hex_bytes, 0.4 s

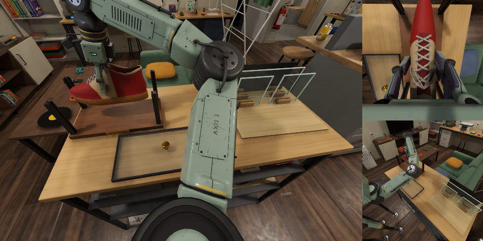R -275 282 453, -19 98 0, -15 -3 99, 56. Base. Head 6 47. Camera 468, 0 73 69, 100 0 0

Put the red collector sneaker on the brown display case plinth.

7977F0A4C8008008009B4800800800800800
